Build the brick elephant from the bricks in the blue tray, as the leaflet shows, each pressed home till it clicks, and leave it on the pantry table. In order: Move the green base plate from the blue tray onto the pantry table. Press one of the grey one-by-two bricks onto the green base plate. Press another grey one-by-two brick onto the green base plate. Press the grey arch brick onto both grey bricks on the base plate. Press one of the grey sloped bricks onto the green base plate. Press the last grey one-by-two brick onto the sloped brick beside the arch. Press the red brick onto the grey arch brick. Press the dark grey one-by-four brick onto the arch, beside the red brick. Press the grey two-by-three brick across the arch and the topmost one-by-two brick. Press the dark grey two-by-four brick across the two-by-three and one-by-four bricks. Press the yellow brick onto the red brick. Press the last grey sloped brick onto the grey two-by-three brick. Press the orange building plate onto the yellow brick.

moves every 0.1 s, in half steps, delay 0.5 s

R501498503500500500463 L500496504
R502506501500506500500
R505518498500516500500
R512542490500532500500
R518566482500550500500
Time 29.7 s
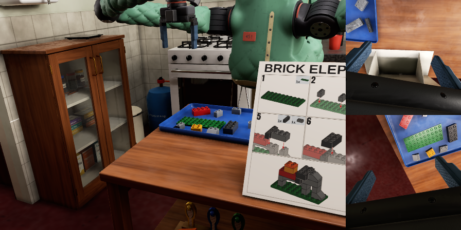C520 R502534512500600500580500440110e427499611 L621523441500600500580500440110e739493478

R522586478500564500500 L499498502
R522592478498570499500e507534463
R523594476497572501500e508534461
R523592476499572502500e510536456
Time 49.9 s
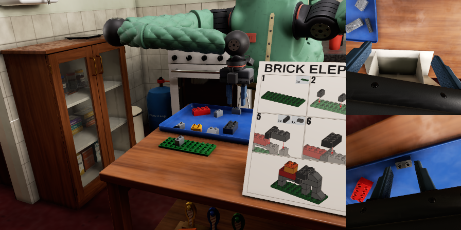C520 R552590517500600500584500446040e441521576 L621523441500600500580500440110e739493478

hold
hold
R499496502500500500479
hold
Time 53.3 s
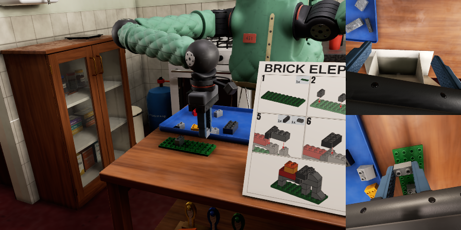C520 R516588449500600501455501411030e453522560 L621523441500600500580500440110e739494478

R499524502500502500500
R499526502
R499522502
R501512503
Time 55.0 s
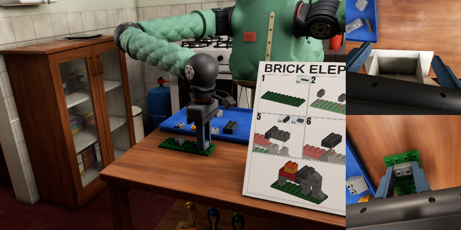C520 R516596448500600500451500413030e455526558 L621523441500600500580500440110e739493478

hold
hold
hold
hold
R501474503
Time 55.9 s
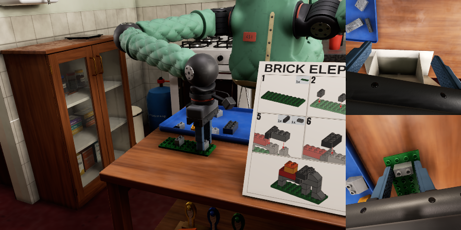C520 R515596448500600500451500413039e455526558 L621523441500600500580500440110e739493478

R587484541500472500500
R595494538500470500500
R597498534500470500500
R599500529500472500500
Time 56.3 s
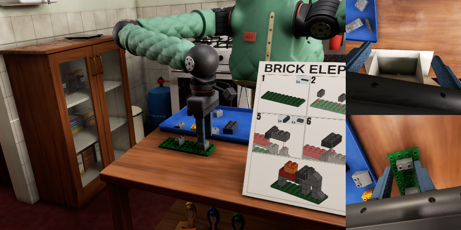C520 R516590448500600500452500412039e454522559 L621523441500600500580500440110e739493478

R600502523500472500500
R601508516501472498500
R592512512501474498500e550512453
R569512509500480500500
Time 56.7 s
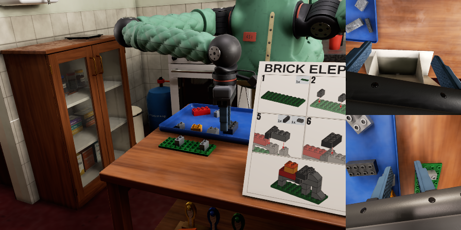C520 R534586457500600500471500404039e457521556 L621523441500600500580500440110e739493478

R544508506500486500500
R521504503
hold
hold
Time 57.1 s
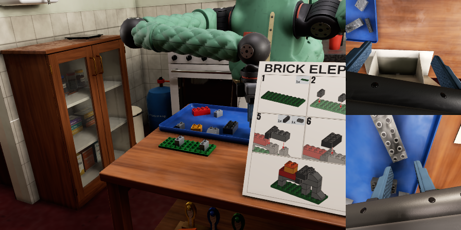C520 R555587461500600500491500400039e464521549 L621523441500600500580500440110e739493478

hold
R501508503
R501520503
R500528504
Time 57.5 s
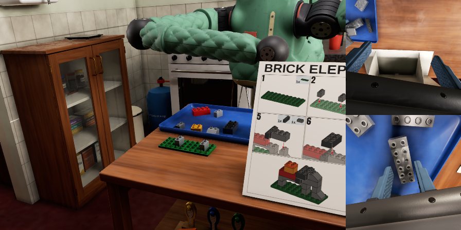C520 R565590462500600500502500400039e470522544 L621523441500600500580500440110e739492478

R498526504
R499518502
R501508503
hold
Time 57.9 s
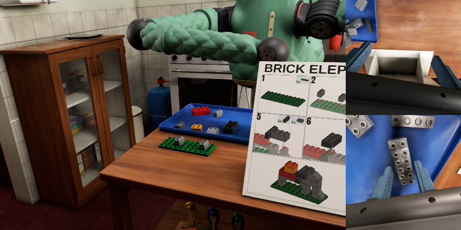C520 R566591462500600500502500400039e470522544 L621523441500600500580500440110e739492478

hold
R499496502500500500480
hold
hold
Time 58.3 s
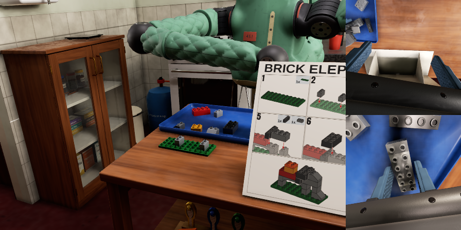C520 R565596462500600500502500400039e470526544 L621523441500600500580500440110e739492478

hold
hold
hold
R501470503
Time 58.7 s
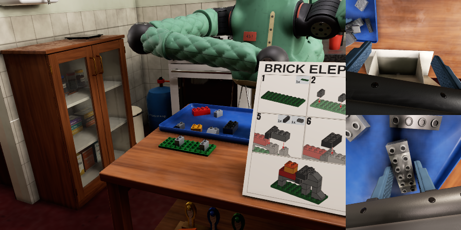C520 R566597462500600500502500400039e470526544 L621523441500600500580500440110e739492478

R495444502498502499500
R468440497498510499500
R436456495500518500500
R407472490500524500500
R391482486500528500500
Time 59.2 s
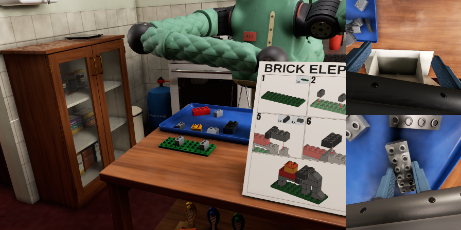C520 R566596462500600500502500400030e470526544 L621523441500600500580500440110e739492478

R385492485500528500500
R385496485499528502500
R386498486499528502500
R385496485500530500500
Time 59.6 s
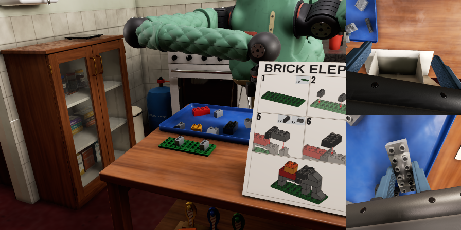C520 R557586461500600500493500400030e466521547 L621523441500600500580500440110e739492478

R386502486500528500500
R394508488499526502500
R418512491499520502500
R446510496500514500500
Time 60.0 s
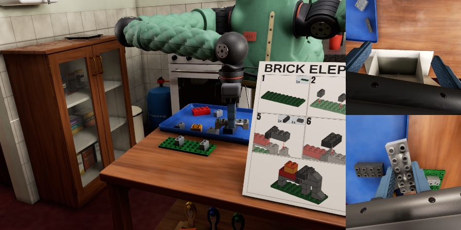C520 R534585457500600500474500404030e457520556 L621523441500600500580500440110e739492478

R476506499
hold
R501496503499500502500
hold
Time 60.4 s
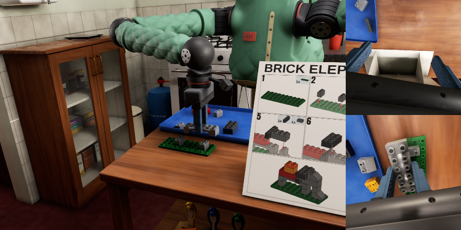C520 R512586454500600500455500411030e450521563 L621523441500600500580500440110e739493478

hold
R499504502
R497510501
R499510502
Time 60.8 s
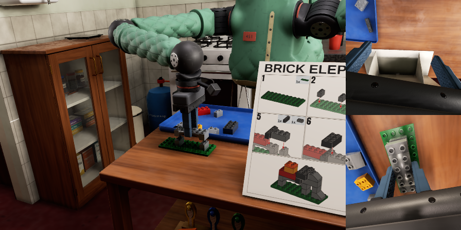C520 R507588453500600500452500412030e449522565 L621523441500600500580500440110e739493478

R499504502
R501504503e507504490
R500504504
R500508504
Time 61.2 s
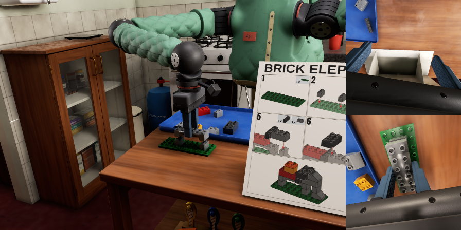C520 R507589453499600500452500413030e449522565 L621523441500600500580500440110e739493478

R498512504
R499516502
R499516502
R499516502500502500500
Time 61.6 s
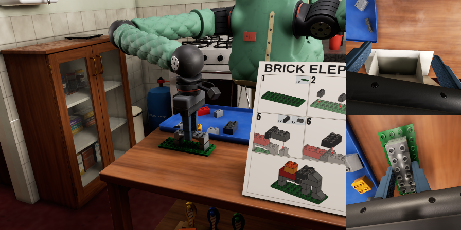C520 R507590453499600500452500413030e449523565 L621523441500600500580500440110e739493478

hold
hold
R498506504
R498500504500502500510
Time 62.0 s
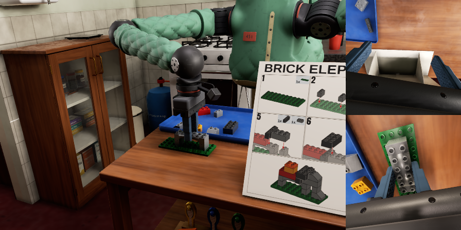C520 R507591453500600500452500413030e449523565 L621523441500600500580500440110e739493478

R500498504500500500509
R500496504
hold
hold
hold
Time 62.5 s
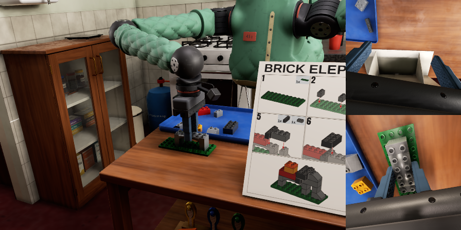C520 R507591453500600500451500413030e449523565 L621523441500600500580500440110e739493478

hold
hold
R499474502
R499452506
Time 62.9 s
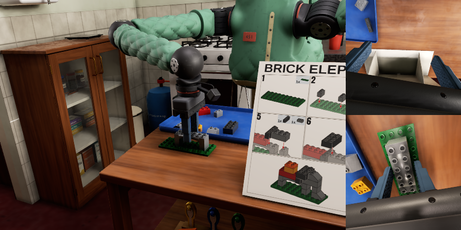C520 R507591453500600500451500413039e449523565 L621523441500600500580500440110e739493478

R494448526498502499500
R490464553500504500500
R482480578500506500500
R480492590500506500500
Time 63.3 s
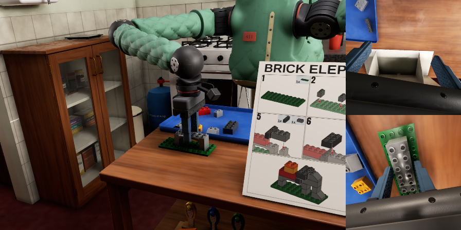C520 R507591453500600500451500413039e449523565 L621523441500600500580500440110e739493478

R478504594500506500500
R478514594500506500500
R481526589500506500500
R483530579501506498500e473518556
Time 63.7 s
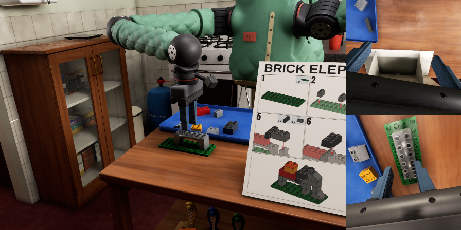C520 R505583458500600500450500413039e446519570 L621523441500600500580500440110e739493478

R487526558e482514536
R490518538502502501500 Le492496494
R497508519
hold
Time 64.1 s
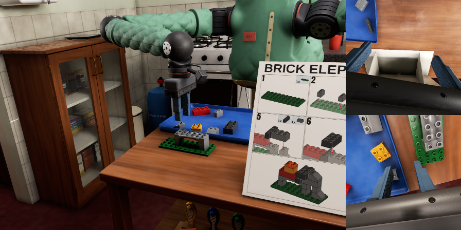C520 R501584476500600499447499415039e436519585 L621523441500600500580500440110e739493478

hold
hold
R498504504
R499512502498502499500
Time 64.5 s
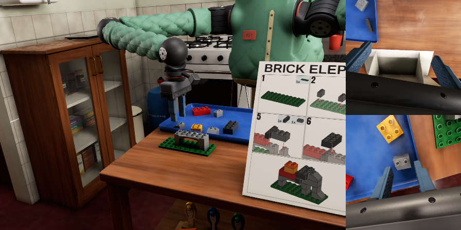C520 R498589488500600500444500417039e431521595 L621523441500600500580500440110e739492478

R499524502e504512488
R499532502
R499526502
R501514503
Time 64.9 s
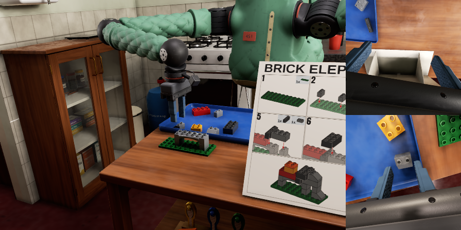C520 R498590488499600500444500417039e431522595 L621523441500600500580500440110e739493478

R501502503500500500500
R501500503
R499498502500500500480
hold
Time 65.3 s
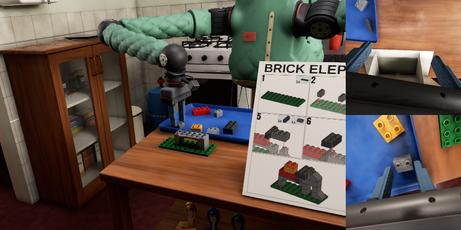C520 R497594488500600500443500418039e431523595 L621523441500600500580500440110e739493478

hold
hold
hold
hold
